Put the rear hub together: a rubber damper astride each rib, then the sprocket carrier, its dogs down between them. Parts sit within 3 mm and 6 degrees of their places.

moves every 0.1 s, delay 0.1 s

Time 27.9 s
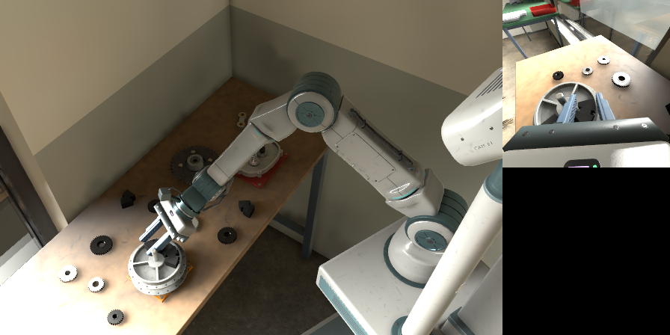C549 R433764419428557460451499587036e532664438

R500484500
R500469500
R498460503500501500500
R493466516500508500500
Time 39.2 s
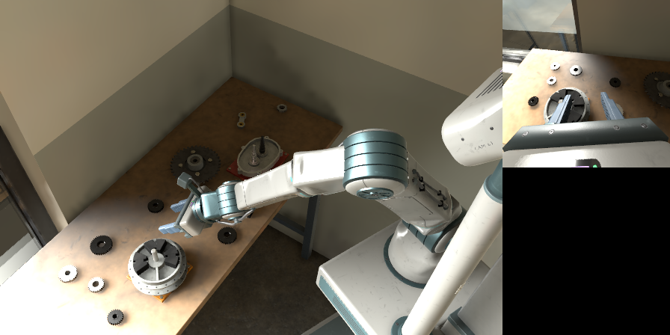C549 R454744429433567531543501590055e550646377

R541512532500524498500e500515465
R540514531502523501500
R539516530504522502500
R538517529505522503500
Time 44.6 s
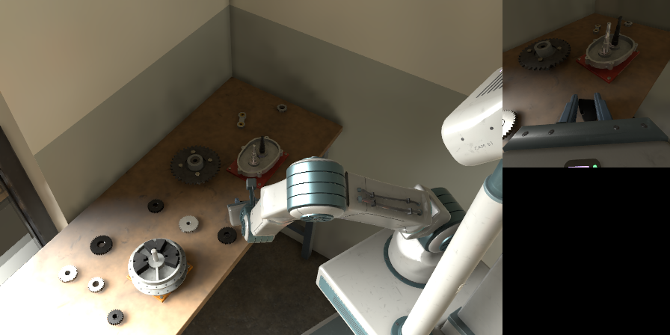C549 R495777463484559579598500520030e527662390

Re501491538
R500502500e501493538
Re502495538
Re503497538
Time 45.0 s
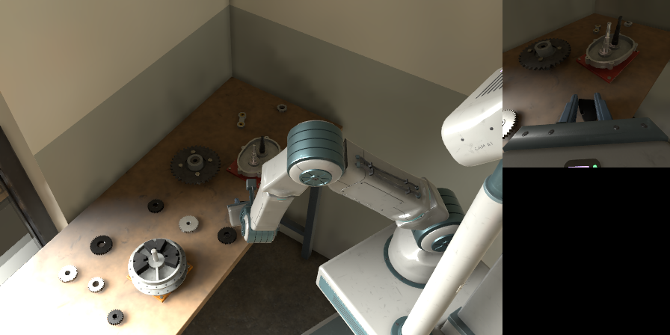C549 R495777463484559579598500519030e528659406

Re503499538
R500502501499500500500e503500537
R500497501e506497526
R500489501
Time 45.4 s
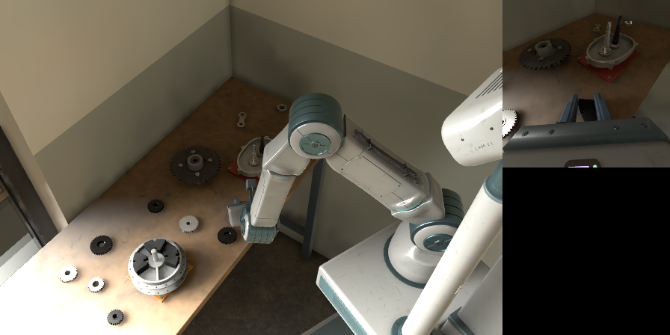C549 R495777463484560579598500519030e531658420

R496476495500496500500
R489464487500492500500
R480461477500487500500
R472464469500483500500
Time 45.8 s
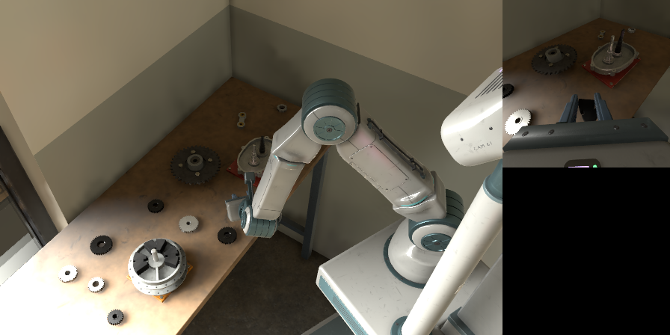C549 R491765460478560577596500528030e540648417

R466470463500481500500
R462475460500480500500
R461480458500480500500
R460483457500480500500
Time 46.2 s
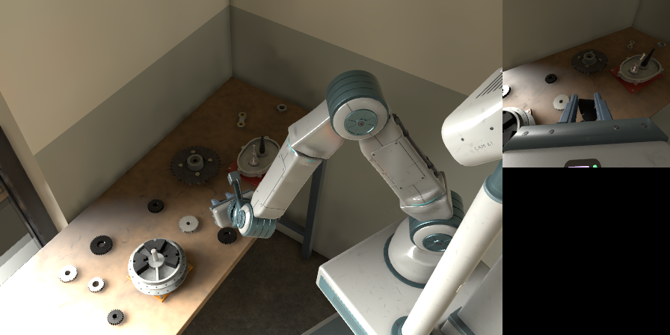C549 R476752443457560568584500554030e547643412

R460487456499480500500
R460490456499480500500
R459494456500479501500
R459498456500479501500
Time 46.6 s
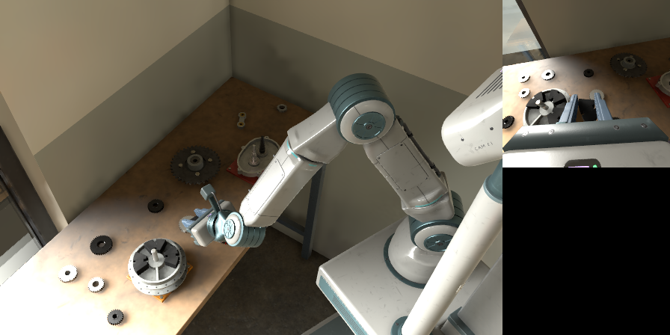C549 R458747425439560552565500576030e545644410

R461504458499478500500
R463510460499478500500
R470516467499480500500
R479521476500483500500
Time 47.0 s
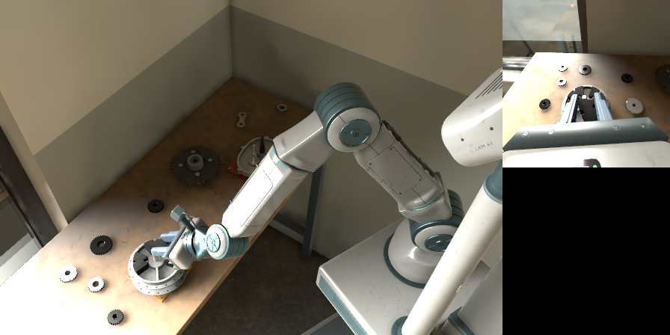C549 R441749407426560530537500593030e538649410

R488520487500488500500
R495516495499493501500
R499509498
R500503500500499500500
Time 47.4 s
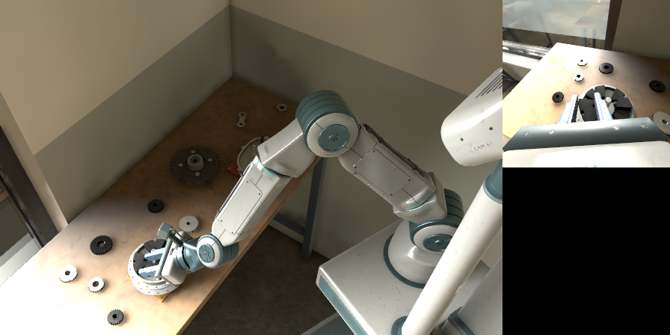C549 R436757401422560518522500598030e533654414

hold
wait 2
R501500500
hold
hold
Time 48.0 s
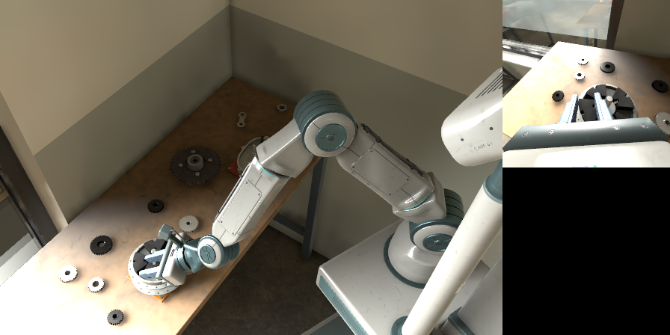C549 R436757401422560518522500598030e533654414

hold
R501500501
R501502501
R501504502
R500506502
R500506501
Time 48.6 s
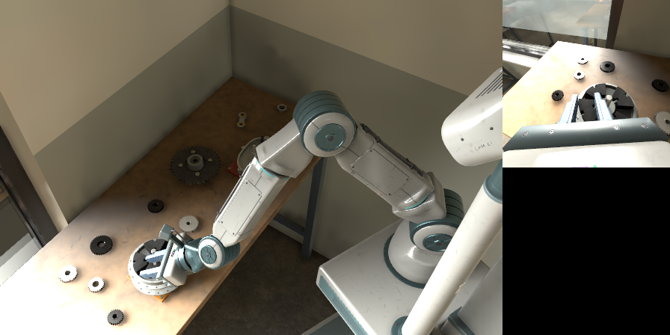C549 R436758402422560518522500598030e532655414

R501505500
R501504500
R500505500
R500505500
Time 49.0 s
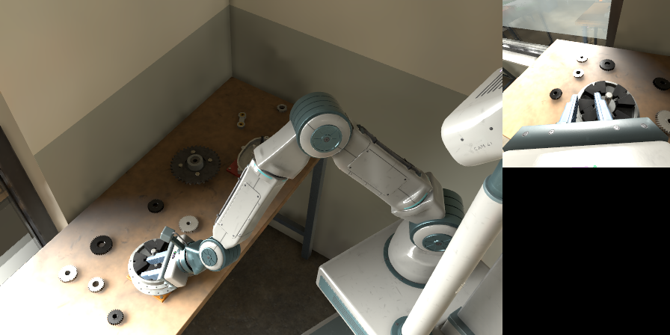C549 R436761402422560518522500598030e531657415

R500505500
R500505500
R500505500
R500505500
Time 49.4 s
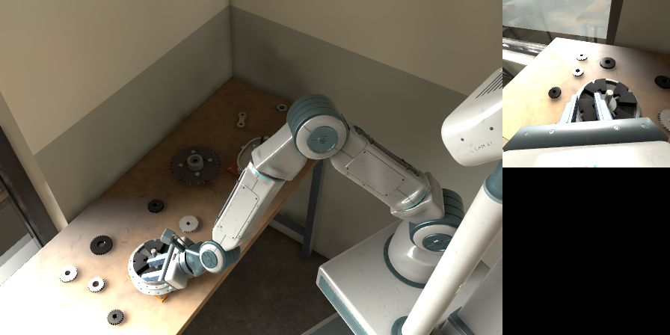C549 R436763402422560518522500598030e529658415

R500505500
R500508500
R500510500
R499500500500500499500
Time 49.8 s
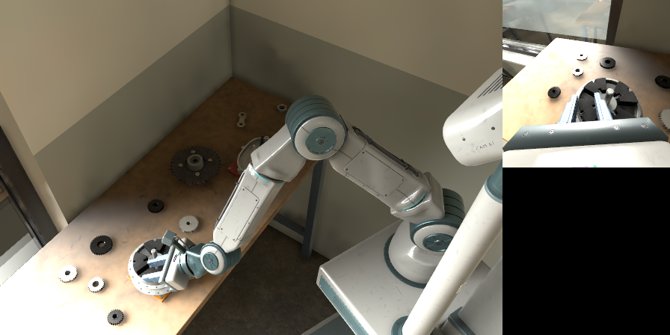C549 R436763402421559518522499598030e529659416

hold
hold
hold
hold
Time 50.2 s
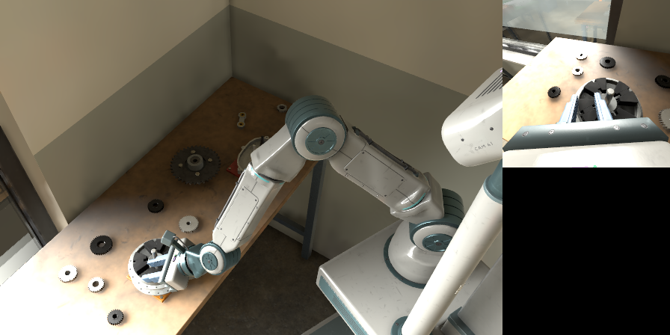C549 R436763402422560518522499598030e529659415

R500500500500500501510
R500500500500500501506
hold
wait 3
R500493501
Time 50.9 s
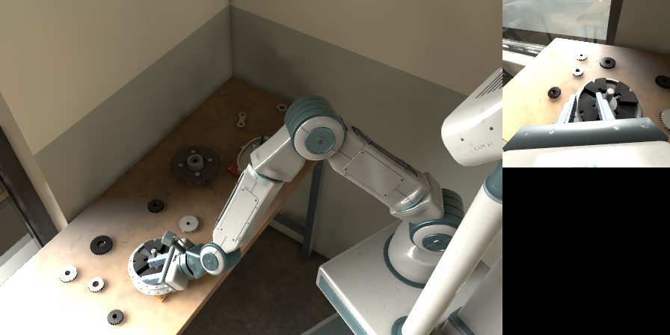C549 R436763402421559518522500598036e529659415

R500483501
R500467500
R501457503500501500500
R507464522500507500500
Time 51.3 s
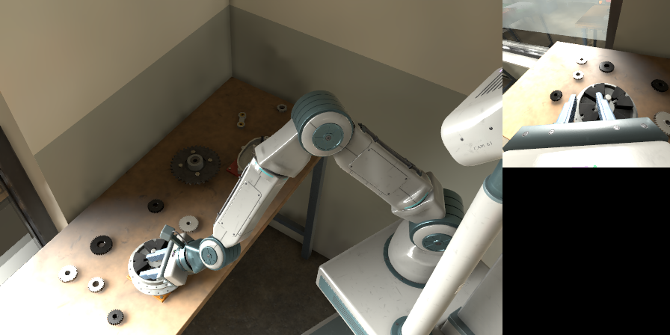C549 R436753402421559518522500597036e536651414

R513479544500513500540
R517493556500515501540
R518502559501515501539
R519509560501515501500e502500512
